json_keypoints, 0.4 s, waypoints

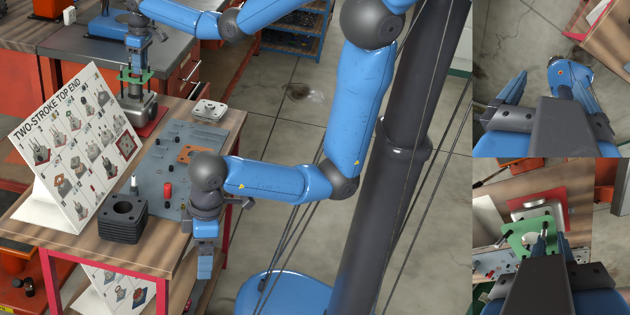R 626 -429 971, 0 0 -100, -23 -97 0, 26. L 347 347 947, 0 0 -100, 17 -99 0, 94. Base. Camera 309 1145 1775, -1 -81 -58, -100 -4 8
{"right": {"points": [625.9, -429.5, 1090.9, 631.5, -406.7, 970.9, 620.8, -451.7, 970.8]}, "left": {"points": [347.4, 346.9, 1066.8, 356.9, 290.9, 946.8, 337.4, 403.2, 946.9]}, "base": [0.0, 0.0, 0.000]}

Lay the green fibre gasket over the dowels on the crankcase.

{"right": {"points": [626.0, -429.1, 1081.3, 628.6, -419.1, 961.4, 624.0, -438.6, 961.3]}, "left": {"points": [347.2, 347.0, 1066.9, 356.8, 290.9, 946.8, 337.2, 403.2, 946.9]}}
